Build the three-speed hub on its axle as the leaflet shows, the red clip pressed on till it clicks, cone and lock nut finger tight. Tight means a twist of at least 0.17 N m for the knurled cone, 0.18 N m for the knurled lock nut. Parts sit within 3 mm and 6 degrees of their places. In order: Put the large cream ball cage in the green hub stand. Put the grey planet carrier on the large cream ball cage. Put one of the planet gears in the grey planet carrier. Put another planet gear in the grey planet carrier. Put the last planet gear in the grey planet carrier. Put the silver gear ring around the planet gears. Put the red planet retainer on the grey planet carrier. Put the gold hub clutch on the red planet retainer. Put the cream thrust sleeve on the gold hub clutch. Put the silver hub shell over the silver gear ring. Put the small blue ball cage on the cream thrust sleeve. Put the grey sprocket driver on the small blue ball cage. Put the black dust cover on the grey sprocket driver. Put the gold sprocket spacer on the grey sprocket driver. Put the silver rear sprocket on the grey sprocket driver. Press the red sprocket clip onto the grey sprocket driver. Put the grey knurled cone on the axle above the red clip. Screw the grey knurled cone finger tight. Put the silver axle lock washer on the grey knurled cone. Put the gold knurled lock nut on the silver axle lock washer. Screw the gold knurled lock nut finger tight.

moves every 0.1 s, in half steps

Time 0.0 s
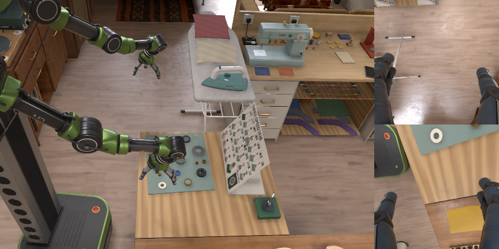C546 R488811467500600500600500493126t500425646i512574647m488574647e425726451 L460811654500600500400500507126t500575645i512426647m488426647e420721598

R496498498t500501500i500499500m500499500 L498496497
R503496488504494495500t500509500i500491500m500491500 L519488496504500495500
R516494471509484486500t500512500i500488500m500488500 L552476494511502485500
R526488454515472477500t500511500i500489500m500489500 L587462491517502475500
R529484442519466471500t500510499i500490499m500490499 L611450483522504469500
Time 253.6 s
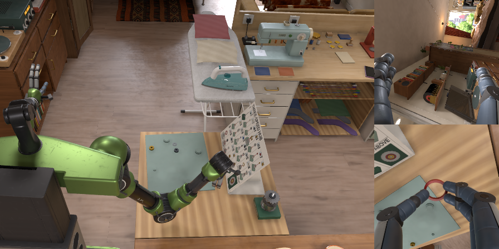C546 R560822473499600500464500407022t500480645i512519646m488519647e494829441 L342758571503468595501595532126t500575645i512426647m488426647e339834468

R641478442
R641478449500502497500
R644480457500504497500
R646480465
R649482473500506497500
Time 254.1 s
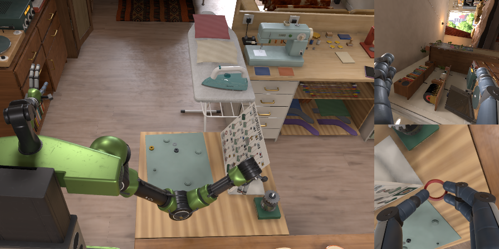C546 R587818465499600500462500407022t500480645i512519646m488519647e512816438 L342758571503468595501595532126t500575645i512426647m488426647e339834468

R648484479500506497500
R641488489500508497500
R630490494500508497500
R614496501500508497500
R595500505500508497500
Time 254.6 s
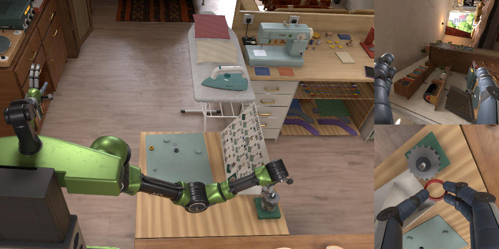C546 R613817463499600500458500409022t500480645i512519646m488519647e527799437 L342758571503468595501595532126t500575645i512426647m488426647e339834468

R572512507500508497500
R552524507500508497500
R529534506
R515540504
R504544502
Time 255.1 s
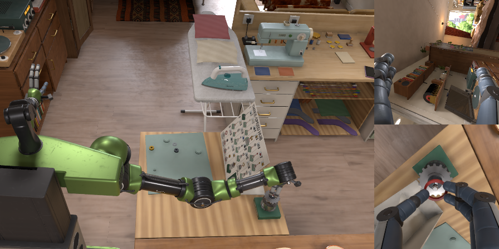C546 R622822464499600500454500411022t500480645i512519646m488519647e532791438 L342758571503468595501595532126t500575645i512426647m488426647e339834468

R500546500
R497534500
hold
hold
hold
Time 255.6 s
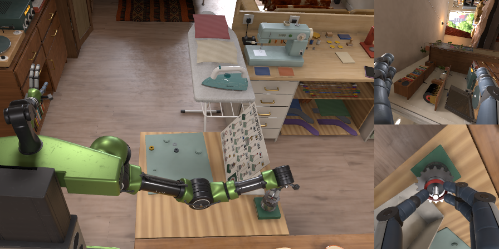C546 R622828465500600501454500411022t500480645i512518646m488519647e530793438 L342758571503468595501595532126t500575645i512426647m488426647e339834468

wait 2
R499498498
Rt500508498i500494499m500493498
R499502498501500502500t500509497i500492498m500492497
R500504497504500502500
R500508497
R500508497504500502500
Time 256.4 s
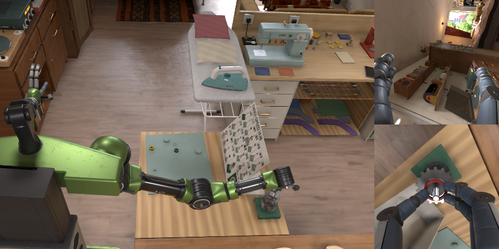C546 R622829465499600502454501411022t500480645i512518647m488518647e531792437 L342758571503468595501595532126t500575645i512426647m488426647e339834468

R499510498
R499512498
R497516500
R497522500
R497526500
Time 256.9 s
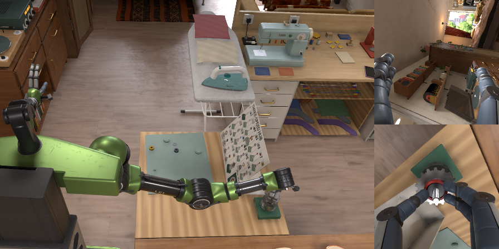C546 R622830465499600503454502411022t500480645i512518647m488519647e531792437 L342758570503468595501595532126t500575645i512426647m488426647e339833468

R497530500
R499530498
hold
R499520498
R499514498
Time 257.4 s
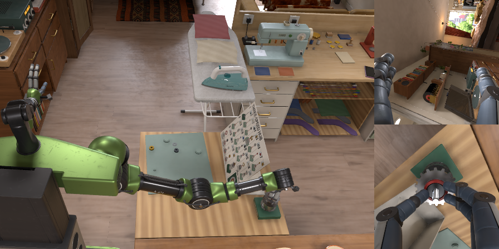C546 R622830465499600503454502411022t500480645i512518646m488519646e531792437 L341758570502468595501595532126t500575645i512426647m488426647e339834468

R499506498
R499498498
R499494498
R499492498
hold
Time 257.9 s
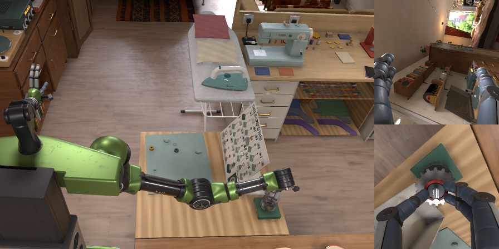C546 R622830465498600502454501411022t500480645i512519647m488519647e531792437 L342758571503468595501595532126t500575645i512426647m488426647e339834468

hold
R497492500
hold
hold
hold
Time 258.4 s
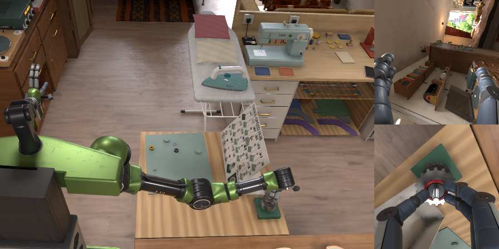C546 R622829465498600502454501411022t500480645i512519647m488519647e531792437 L342758571503468595501595532126t500575645i512426647m488426647e339834468

R499498498
R499500498
hold
R499500498t500509497
Rt500506498i500495498m500495498
Rt500500499i500500499m500500499
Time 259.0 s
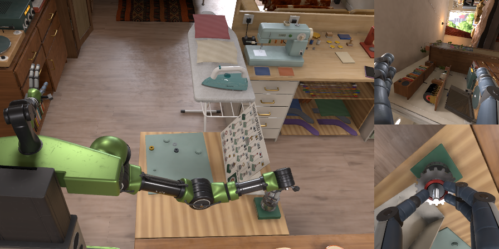C546 R622830465498600502454501411022t500480645i512519647m488519647e531792437 L342758571503468595501595532126t500575645i512426647m488426647e339834468

Rt500496501i500504500m500504500
Rt500495501i500505500m500504500
Rm500504500
R496498498t500498500i500502500m500502500
hold
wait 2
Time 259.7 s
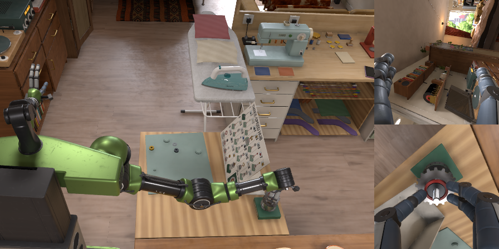C546 R622830465498600503454502411031t500475646i512523647m488523646e531792437 L342758571503468595501595532126t500575645i512426647m488426647e339834468

hold
hold
hold
R496498498
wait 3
R498480497
R498460497
R498434497499500498500
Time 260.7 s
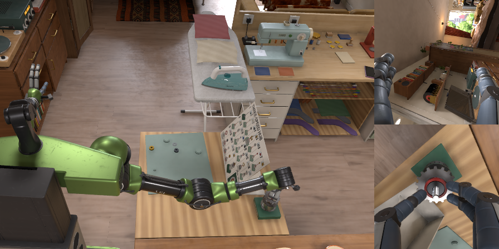C546 R622827465498600503454502411031t500475646i512523647m488523646e531792437 L342758571503468595501595532126t500575645i512426647m488426647e339834468

R496416498
R497398500496500498500
R497394500496500498500
R497416500496500498500
hold
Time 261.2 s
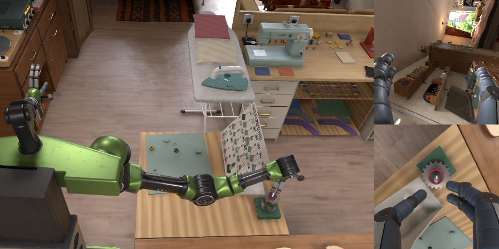C546 R622810465500600500454500411031t500475646i512523647m488523646e534786438 L342758571503468595501595532126t500575645i512426647m488426647e339834468

hold
hold
hold
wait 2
R498506497e500510500 L498510497e500510500
R498524497e500526500 L498526497e500526500
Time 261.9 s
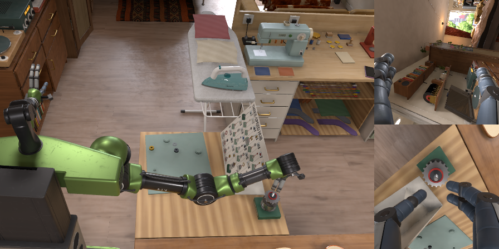C546 R622809465500600500454500411031t500475646i512523647m488523646e534785438 L342759570503468595501595532126t500575645i512426647m488426647e339834468

R498544497e500544500 L498546497e500544497
R499560498e498556501 L499560498e501556494
R499564498e498560501 L497564500e501560494
R497558500e501558502 L497558500e500558500
R497542500e501548502 L496542498e501548509
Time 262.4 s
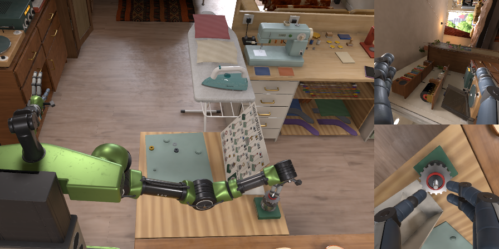C546 R622820465500600500454500411031t500475646i512523647m488523646e534795438 L342770571503468595501595532126t500575645i512426647m488426647e339843467

L498524497
hold
hold
R498498497
hold
hold
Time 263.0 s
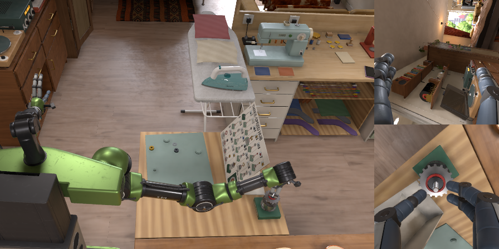C546 R622822465500600500454500411031t500475646i512523647m488523646e534799438 L342772570503468595501595532126t500575645i512426647m488426647e339847468

R489468498t500501500i500499500m500499500
R479434498
R459400495
R437388492
R412398498500498500500
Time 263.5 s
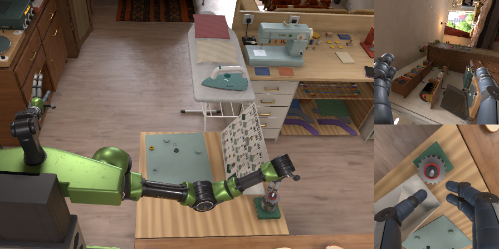C546 R616809464500600500454500411029t500476645i512522646m488523646e535798438 L342772570503468595501595532126t500575645i512426647m488426647e339847468

R390420509500496500500
R380460533500492500500
R380496556498488501500
R386530578500484503500
R394550592500478503500
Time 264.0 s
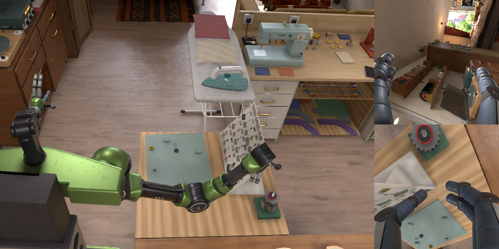C546 R595804473501600500460501408029t500476645i512522646m488522646e529808443 L342772570503468595501595532126t500575645i512426647m488426647e339847468

R403562601500472503500
R410566603500466503500
R413566605501462502500
R415566607501458502500
R413564608500456500500
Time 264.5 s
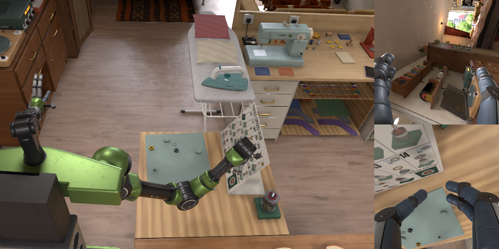C546 R578817493500600500482500402029t500476645i512522646m488522646e518820452 L342772570503468595501595532126t500575645i512426647m488426647e339847468

R410560608500454500500
R406556606500454500500
R402550604501454502500
R397544603501456502500
R392538599501460502500
